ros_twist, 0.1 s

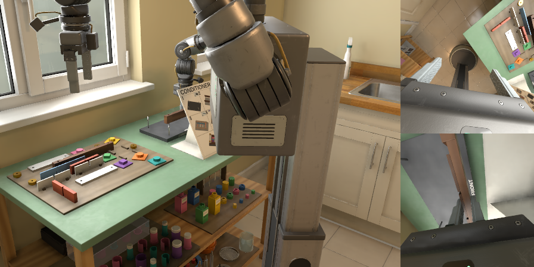R 213 -739 110, 0 0 -100, -76 65 0, 17. L 456 34 451, 0 0 -100, 0 -100 0, 110. Base. Camera 195 936 693, -3 -92 -38, -100 2 2

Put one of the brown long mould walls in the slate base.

right_twist: {linear: {x: 0.000, y: -0.003, z: -0.021}, angular: {x: 0.00, y: 0.00, z: 0.00}}
right_gripper: {position: 0.000}
left_twist: {linear: {x: 0.000, y: 0.000, z: 0.000}, angular: {x: 0.00, y: 0.00, z: 0.00}}
left_gripper: {position: 0.110}
cmd_vel: {linear: {x: 0.000, y: 0.000}, angular: {z: 0.00}}
